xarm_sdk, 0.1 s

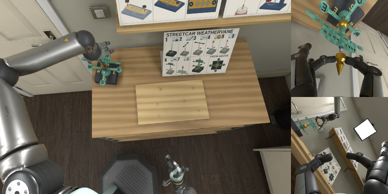R 388 -57 949, 36 69 62, -7 -65 76, 32, tips 0 -26 129, 23 102 129, 0 24 131, -23 103 129. L 537 594 1122, 24 44 -87, -92 39 -6, 18, tips 0 21 128, 23 -78 144, 0 -15 130, -23 -78 144. Base. Camera 335 71 1960, 21 19 -96, 66 -75 -1
right.set_servo_cartesian([388.1, -56.7, 949.0, 50.6, -10.7, 161.4])
right.set_gripper_position(215)
right.move_thumb(0.0, -25.8, 128.8)
right.move_index(23.0, 102.3, 129.1)
right.move_middle(0.0, 23.7, 130.7)
right.move_ring(-23.0, 102.6, 129.2)
left.set_servo_cartesian([536.9, 593.8, 1122.3, -176.1, 29.6, -111.2])
left.set_gripper_position(123)
left.move_thumb(0.0, 20.9, 128.4)
left.move_index(23.0, -78.4, 144.4)
left.move_middle(0.0, -15.1, 129.7)
left.move_ring(-23.0, -78.3, 144.5)
base.move(0.0, 0.0, 0.0)

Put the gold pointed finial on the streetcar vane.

right.set_servo_cartesian([387.8, -56.7, 949.2, 50.6, -10.7, 161.4])
right.set_gripper_position(218)
right.move_thumb(0.0, -26.0, 128.9)
right.move_index(23.0, 102.6, 128.8)
right.move_middle(0.0, 23.9, 130.6)
right.move_ring(-23.0, 102.6, 129.3)
left.set_servo_cartesian([536.5, 593.8, 1116.9, -176.0, 29.6, -111.2])
left.set_gripper_position(24)
left.move_thumb(0.0, 12.0, 124.1)
left.move_index(23.0, -78.4, 144.3)
left.move_middle(0.0, -0.9, 122.9)
base.move(0.0, 0.1, 0.0)
